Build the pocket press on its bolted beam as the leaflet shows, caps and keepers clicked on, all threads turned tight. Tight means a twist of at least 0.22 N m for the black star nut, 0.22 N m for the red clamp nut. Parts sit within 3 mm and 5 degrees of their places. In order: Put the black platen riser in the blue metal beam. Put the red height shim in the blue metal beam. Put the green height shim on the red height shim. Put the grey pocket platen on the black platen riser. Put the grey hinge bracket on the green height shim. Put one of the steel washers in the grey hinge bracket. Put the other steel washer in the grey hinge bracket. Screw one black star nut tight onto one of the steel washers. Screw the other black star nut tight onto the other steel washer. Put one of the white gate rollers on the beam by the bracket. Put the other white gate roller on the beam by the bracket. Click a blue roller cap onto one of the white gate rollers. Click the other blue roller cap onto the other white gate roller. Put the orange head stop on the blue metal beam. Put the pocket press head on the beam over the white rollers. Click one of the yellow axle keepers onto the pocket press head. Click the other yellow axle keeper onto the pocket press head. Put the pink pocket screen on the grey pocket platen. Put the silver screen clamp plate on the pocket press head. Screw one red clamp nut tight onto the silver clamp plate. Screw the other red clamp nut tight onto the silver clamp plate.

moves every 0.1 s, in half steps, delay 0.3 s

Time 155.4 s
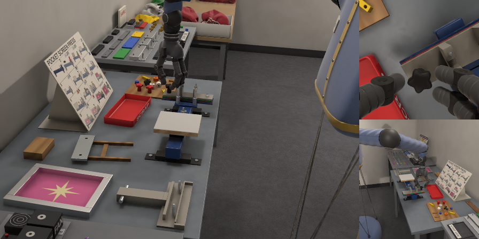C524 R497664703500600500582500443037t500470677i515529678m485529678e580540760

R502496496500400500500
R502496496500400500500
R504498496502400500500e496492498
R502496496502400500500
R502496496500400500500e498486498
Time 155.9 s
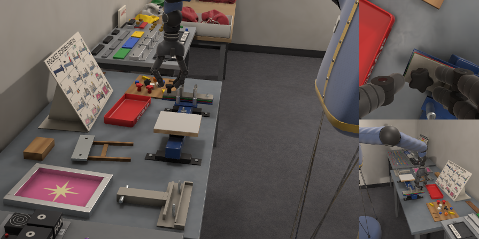C524 R497664702500600500596500529037t500470677i515529678m485529678e579537759

R502496496500400500500
R502498496500420500500
R502504498500460500500
R502506498t500505500i500496500m500494500
hold
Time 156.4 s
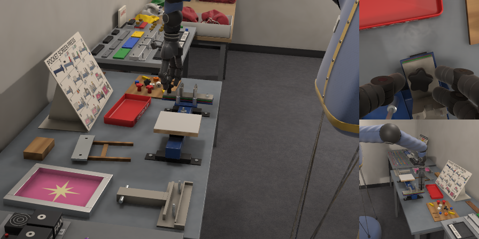C524 R497664702500600500535500594037t500470677i515529678m485529678e578534758

R502498498500500500500t500505500i500496500
R502496498t500505500i500496500m500494500
Rt500505500i500496500m500495500
Rt500500499i500496500m500494500
Rt500499499i500496500m500499499
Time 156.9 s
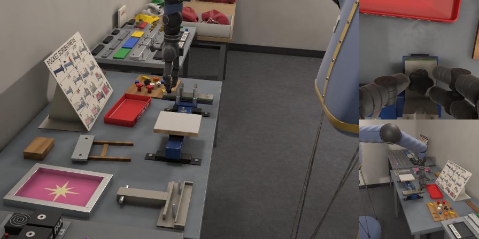C524 R497666702500600500518500598028t500475677i515526678m485524678e578534758

Ri500496500
Ri500501500m500498499
Rt500511497i500494498m500490497
Rt500520493i500487495m500484495
Rt500520492i500485494m500483494
Rt500519492i500486495
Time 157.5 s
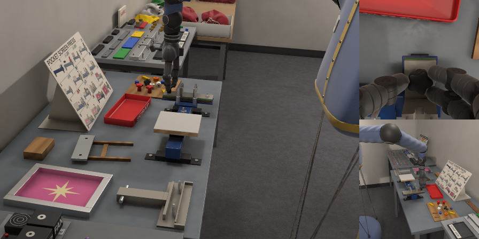C524 R497666702500600500518500598024t500474676i515521678m485521678e578534758

Rm500483494
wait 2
R500496498500538500500e502504502
R500496498500578500500
R500496498500596502500t500520492i500485495m500482494
R500496498500596502500t500523490i500483493m500480492e506516505
R500496498500596500500t500526488i500481492m500478491
